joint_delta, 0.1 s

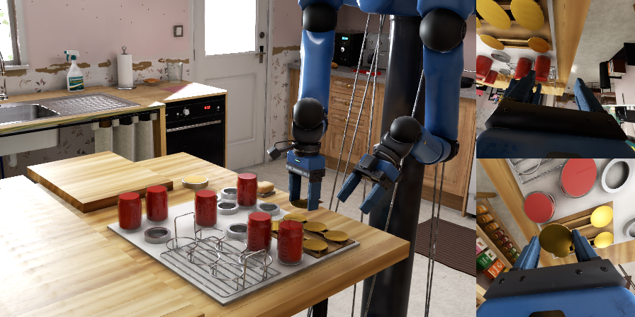R joints -40 33 81 0 -112 -131, 495 135 145, 3 3 -100, -15 -99 -3, 63. L joints 12 -24 140 16 -76 -21, 412 226 151, 67 -13 -73, 19 98 0, 76. Torso joints 835. Base. Camera 1476 1027 669, -62 -72 -30, -76 65 1

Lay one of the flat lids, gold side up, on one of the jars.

R492539428499515453497 B500500500
